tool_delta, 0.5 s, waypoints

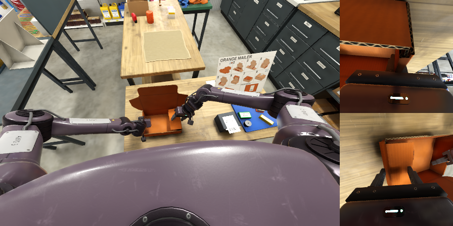R 51 688 305, -38 92 -4, -92 -38 -11, 62. L -180 736 314, -7 82 57, -99 0 -12, 9. Base. Head -9 63. Camera 764, 0 89 45, 100 0 0

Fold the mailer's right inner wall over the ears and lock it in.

R474499514535455490500 L503499505500500499491 B500500500
